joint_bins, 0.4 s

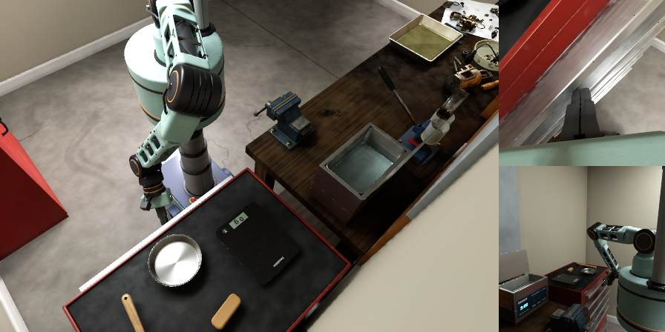R joints 25 81 -29 115 151 65 44, 394 -372 41, 61 -25 -75, -55 -82 -18, 0. Torso joints 398. Camera 874 -481 1085, -38 39 -84, 68 74 3

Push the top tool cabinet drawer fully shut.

133 127 125 137 124 138 124 115 128
